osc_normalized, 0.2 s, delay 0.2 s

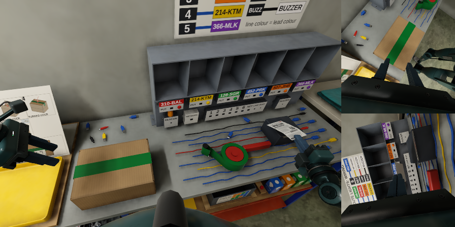R 494 -471 155, 99 -6 -8, -8 0 -100, 0. L 366 325 255, 22 -46 -86, -86 -52 5, 46. Base. Head 0 44. Camera 111 0 657, 72 0 -70, 0 -100 0

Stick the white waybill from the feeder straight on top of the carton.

[-0.062, 0.347, 0.011, -0.001, -0.011, 0.205, 1.00, -0.030, -0.032, -0.014, -0.035, -0.042, -0.162, 0.17, 0.000, 0.000, 0.000, 0.000, 0.000]
